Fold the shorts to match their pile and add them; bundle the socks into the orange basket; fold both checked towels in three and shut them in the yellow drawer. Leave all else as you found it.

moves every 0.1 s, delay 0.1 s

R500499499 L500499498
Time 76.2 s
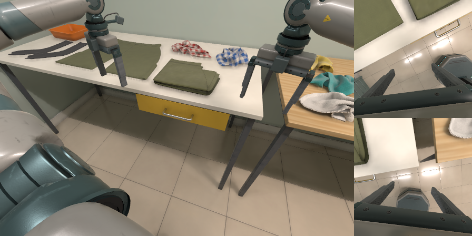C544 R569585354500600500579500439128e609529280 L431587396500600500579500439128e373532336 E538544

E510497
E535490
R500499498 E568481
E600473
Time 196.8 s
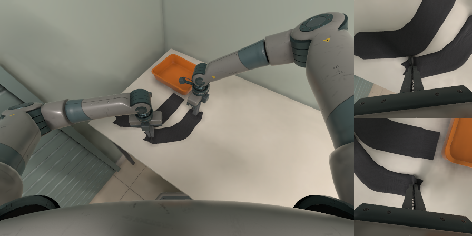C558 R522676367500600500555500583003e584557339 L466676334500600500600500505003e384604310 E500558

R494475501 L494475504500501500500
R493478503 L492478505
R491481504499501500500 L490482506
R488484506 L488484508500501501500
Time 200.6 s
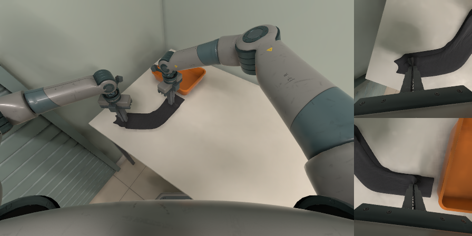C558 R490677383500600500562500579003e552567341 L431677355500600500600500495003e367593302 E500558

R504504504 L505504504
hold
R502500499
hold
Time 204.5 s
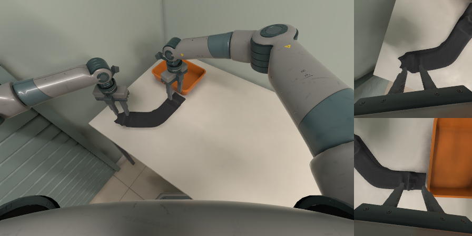C558 R495664386500600501570499571061e561566342 L432663356501600500600499496041e364587303 E500558

R509481474499508500500 L531481484
R508485473499507500503 L532485483
R507489475499506500500 L528489485
R506492480500504500500 L522493488
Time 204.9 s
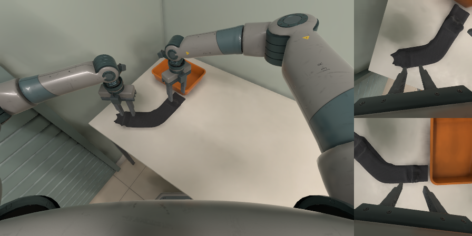C558 R498657377500600500577500564070e569559342 L443657350500600500600500496041e369587308 E500558

R504496487 L514496493
R502498493 L507498496
hold
hold
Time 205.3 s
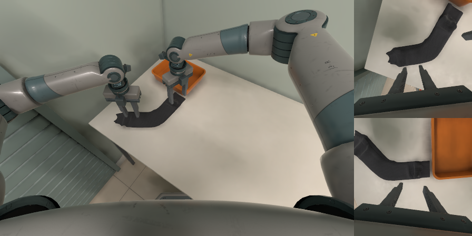C558 R499656374500600500578499563070e571558342 L446656349500600500600500496041e370588309 E500558

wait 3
L502499499
hold
hold
R508498498500501500500 L502499499500499500500
R517496496500503500500 L502499500500498500504
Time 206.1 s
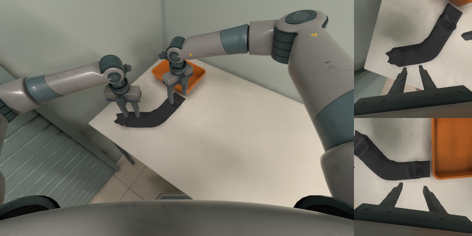C558 R499656374500600500578500563070e572558342 L446656349501600500600499496041e371588309 E500558

R529493495500504501500 L504499501500497500500
R537491492500505501500 L506499502500496501500
R545490490500506501500 L507499502500495501500
R550490488499507500500 L508499503500494501505
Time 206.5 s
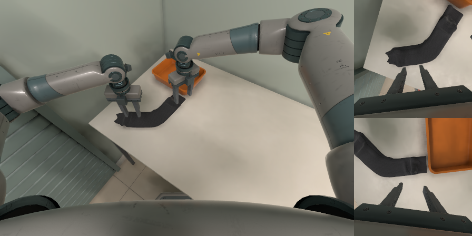C558 R506655373500600500580500560070e580556341 L447656349501600500600499499045e372588310 E500558

R553490486499507500500 L508500503501493500500
R554489485499507500500 L509501504501493500500
R554489483500507500500 L509501504500493500500
R554489482500507500500 L510501504500494500505
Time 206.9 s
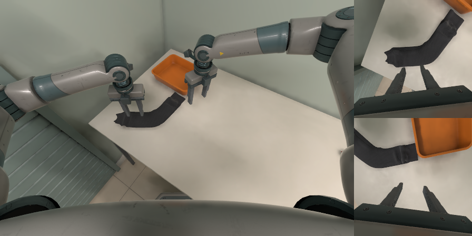C558 R524651369499600500585501553070e597553336 L450657351500600500600500506050e374589312 E500558

R553490480500507500500 L511501504500494500500
R553489479499508500500 L512501505500494500500
R554489476499508499500 L512502506500492500500
R556489474499509499500e547492466 L514503506500492500504
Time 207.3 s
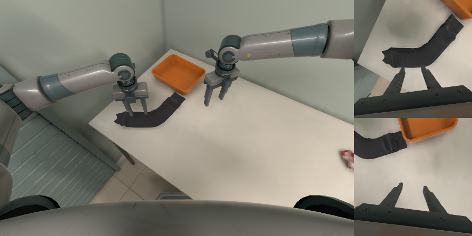C558 R544647362499600500590501544070e618549324 L453657353500600500599500515055e378591315 E500558

R557490471500509499500e547492462 L516505506501491500500
R558489469500510500500e548492457 L518507506501491500500e518505510
R557489468500510500500e547494453 L519508506501491500500
R557489467499510500500e545495450 L518509507500492500503
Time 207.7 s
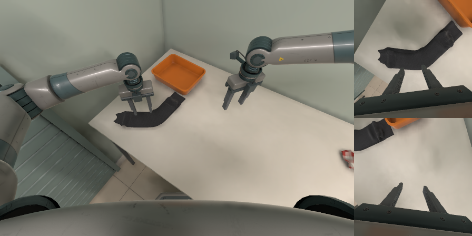C558 R562644354499600501594500535070e632547313 L458659355500600500597500524059e382593317 E500558

R555491468499509500500 L517511506500492500500
R552492469499509499500 L514513506500492500500
R548493472500510499500 L511514504500492500500
R545493474500510499500 L508515503501492500500
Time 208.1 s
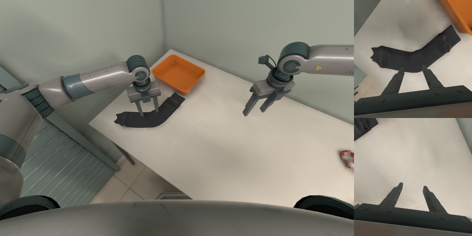C558 R583641342499600500597501523070e649547291 L465664358500600500594500535062e389596320 E500558

R541494477500511500500 L506519502
R538495479499511500500 L504522502501497500500
R533496482499511500500 L502525501500498500500
R528496485499510499500 L501525501
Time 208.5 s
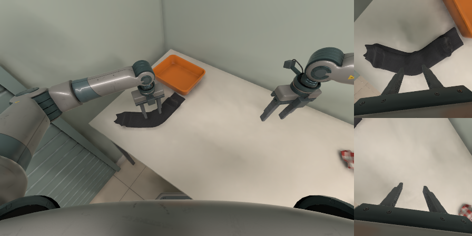C558 R598640334499600500600501510070e657548275 L467671360499600500591500541062e392600319 E500558

R521497488500508499500 L500523500500499500500
R514498491500506499500 L499517500
R508499494 L499510499
L499504499
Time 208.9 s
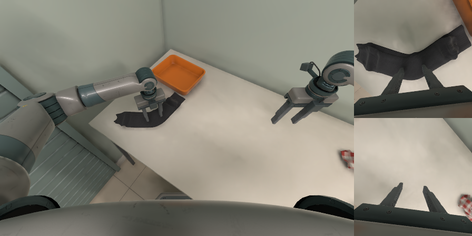C558 R605639331499600500600501500070e659549268 L467679360499600500591501542062e394604318 E500558

hold
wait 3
R498498499 L498499499
hold
hold
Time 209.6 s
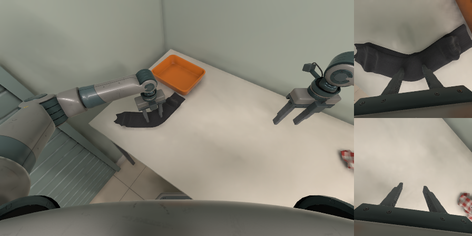C558 R606639330500600500600500500070e660549268 L467679360499600500591501542062e394604318 E500558

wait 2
L499500499
L499501499
L499502499
L499503499
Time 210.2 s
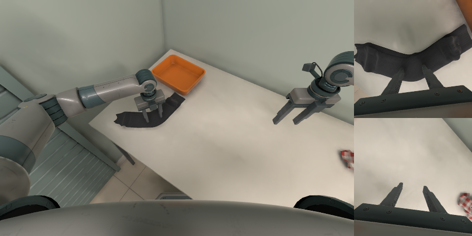C558 R606639330500600500600500500070e660549268 L467680360499600500591501542062e394604317 E500558

L499503499
L499504499
R498499499
hold
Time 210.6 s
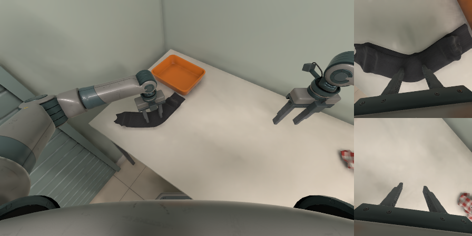C558 R606639330500600500600500500070e660549269 L467681360499600500591500542062e394604317 E500558

L498502499500499500500
hold
hold
L499503499500500500500
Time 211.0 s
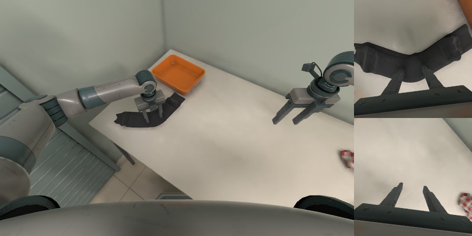C558 R605639331500600500600500500070e659549269 L467681360500600500591500542062e394604317 E500558

hold
hold
L498502499500500500495
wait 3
L498503499500500500494
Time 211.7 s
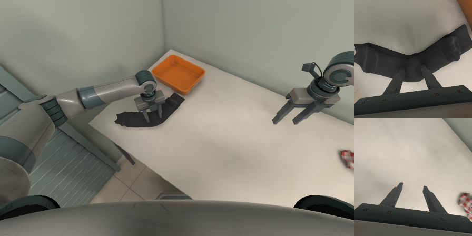C558 R605639330500600500600500500070e659549269 L467681360500600500591500542057e394604317 E500558

hold
L499502499500500500497
hold
L499502499500500500496
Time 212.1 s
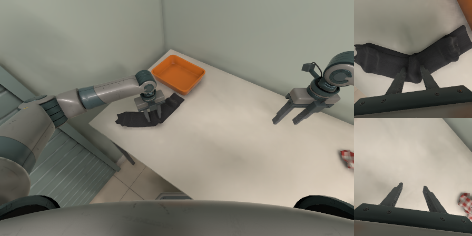C558 R605639331500600500600500500070e659549269 L467681360500600500591500542049e394604317 E500558

hold
hold
L498503499
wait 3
L499502499
hold
hold
L498503499
hold
hold
L499502499
hold
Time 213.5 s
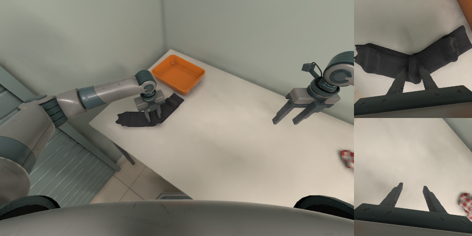C558 R605639331500600500600500500070e659549269 L467681360500600500591500542045e394605317 E500558

hold
L498503499
hold
hold
L499502499
hold
hold
L498503499
hold
hold
hold
L499502499
hold
hold
L498503499
hold
hold
L499502499
hold
hold
L498503499
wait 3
L499502499
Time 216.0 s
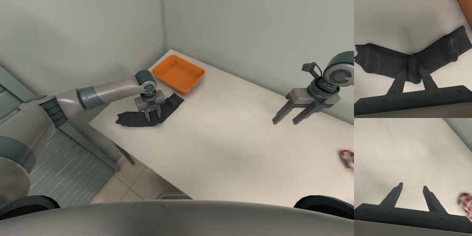C558 R605639331500600500600500500070e659549269 L467681360500600500591500542045e394605317 E500558

hold
L499503499
hold
hold
L498502499
hold
hold
L499503499
hold
hold
L498502499500500500493
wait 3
L499503498500499501494
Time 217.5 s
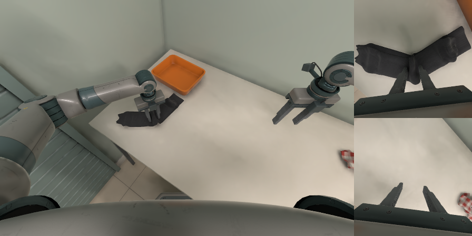C558 R605639330500600500600500500070e659549269 L467681360500600500591500542038e394605317 E500558

hold
hold
L498502499500500500500
hold
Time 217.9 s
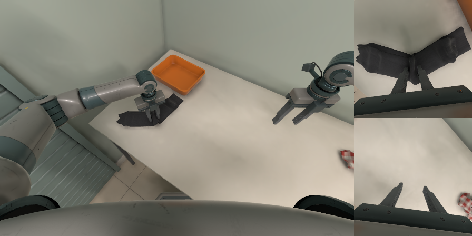C558 R605639330500600500600500500070e659549269 L467681360499600500590500543032e394605317 E500558

hold
L499503498
hold
hold
hold
hold
hold
L498502499
hold
hold
L499503498
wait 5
L498502499
hold
hold
L499503498
hold
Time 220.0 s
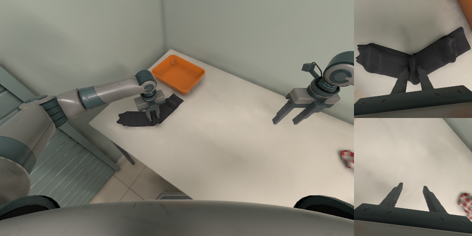C558 R605639330500600500600500500070e659549269 L467681360500600500590500543032e394605317 E500558

hold
hold
hold
hold
L498502499
hold
hold
L499503498
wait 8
L498502499
hold
L498503499
hold
hold
hold
L499502498
hold
L499503499500500500493
hold
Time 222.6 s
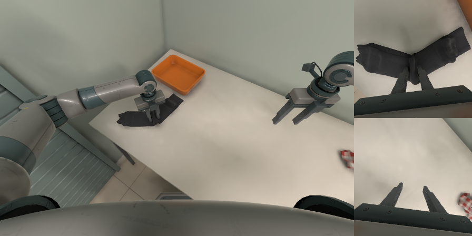C558 R605639330500600500600500500070e659549269 L467681360500600500590500543031e394605317 E500558

hold
L498502498
L498502498500500500494
hold
L498503499500500500497
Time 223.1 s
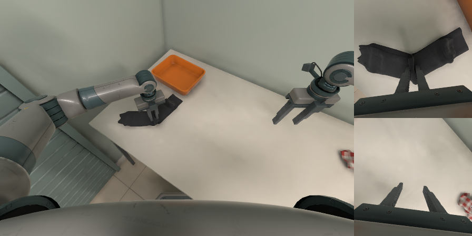C558 R605639330500600500600500500070e659549269 L467681360500600500591500542020e394605317 E500558

hold
L499503499500500500496
hold
L499502499500500500495
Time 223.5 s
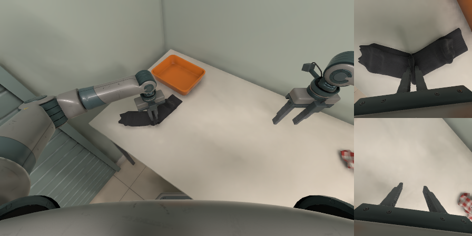C558 R605639331500600500600500500070e659549269 L467681360500600500591500542013e394605317 E500558

hold
L498503498500500500497
hold
hold
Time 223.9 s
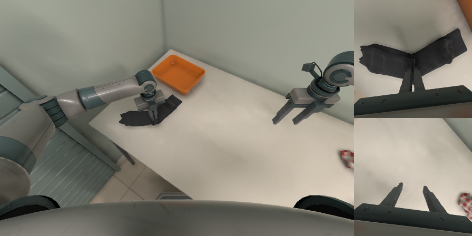C558 R605639330500600500600500500070e659549269 L467681360500600500591500542006e394605317 E500558

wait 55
L499496499
L498491499499501501500
L498482500
L498475501500502500500
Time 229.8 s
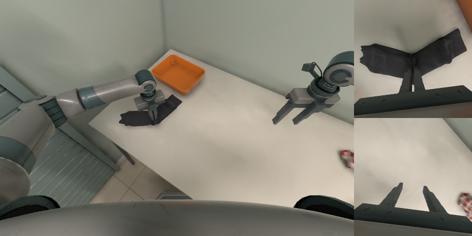C558 R605639330500600500600500500070e659549269 L467680360500600500591500542006e393604317 E500558

L499467502500502500500
L498464502500503500500
L499461503500503500500
L498462503500503500500
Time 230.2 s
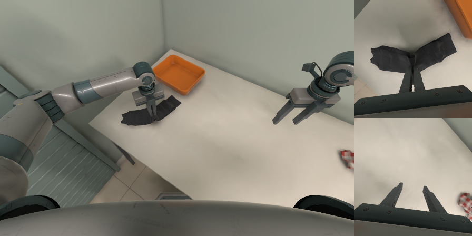C558 R605639330500600500600500500070e660549268 L466668361500600500592500539006e392599320 E500558

L498462503500505500500
L498462504499507500500e499477511
L498461504499511500500
L498461504500512500500
